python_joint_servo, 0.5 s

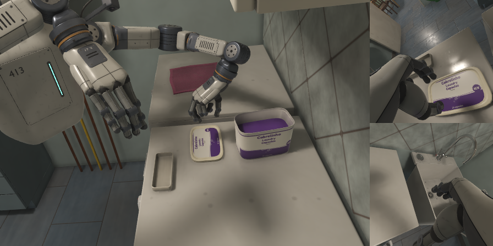R joints 115 13 -80 94 -102 98 -101, 441 37 376, 0 0 -100, 100 0 0, 96, tips 15 -12 123, 21 106 124, 4 106 125, -13 107 122, -28 104 102. L joints 32 71 -29 79 105 -107 -119, 330 380 117, 6 -1 -100, 53 85 3, 44, tips 15 -17 124, 24 -76 126, 6 -76 125, -10 -40 66, -21 -40 59. Torso joints 640. Camera 876 -173 690, -61 51 -61, 70 71 -11
right.servo_j([2.001, 0.230, -1.398, 1.643, -1.772, 1.707, -1.759])
right.gripper.move(0.096)
right.move_thumb(0.015, -0.012, 0.123)
right.move_index(0.021, 0.106, 0.124)
right.move_middle(0.004, 0.106, 0.125)
right.move_ring(-0.013, 0.107, 0.122)
right.move_little(-0.028, 0.104, 0.102)
left.servo_j([0.562, 1.234, -0.511, 1.379, 1.838, -1.876, -2.080])
left.gripper.move(0.044)
left.move_thumb(0.015, -0.017, 0.124)
left.move_index(0.024, -0.076, 0.126)
left.move_middle(0.006, -0.076, 0.125)
left.move_ring(-0.010, -0.040, 0.066)
left.move_little(-0.021, -0.040, 0.059)
torso.move(0.640)

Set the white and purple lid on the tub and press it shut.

left.servo_j([0.591, 1.175, -0.657, 1.340, 1.755, -1.869, -2.283])
left.move_thumb(0.015, -0.018, 0.124)
